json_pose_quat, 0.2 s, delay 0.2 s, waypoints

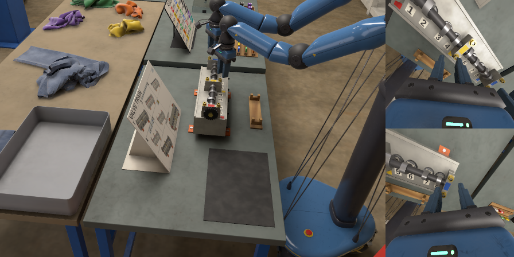R 657 -309 227, 1 -1 -100, 55 -84 1, 41. L 604 -87 228, 2 -1 -100, 57 -82 2, 28. Base. Camera 644 1344 1057, 4 -78 -63, -100 -9 4
{"right": {"position": [0.657, -0.309, 0.227], "rotation": [0.005, 0.958, 0.285, 0.006], "gripper": 0.041}, "left": {"position": [0.604, -0.087, 0.228], "rotation": [0.006, 0.955, 0.297, 0.007], "gripper": 0.028}, "base": [0.000, 0.000, 0.000]}

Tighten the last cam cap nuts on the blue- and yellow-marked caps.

{"right": {"position": [0.587, -0.315, 0.227], "rotation": [0.023, 0.899, 0.436, 0.028], "gripper": 0.050}, "left": {"position": [0.557, -0.001, 0.218], "rotation": [0.026, 0.891, 0.452, 0.030], "gripper": 0.050}, "base": [0.000, 0.000, 0.001]}
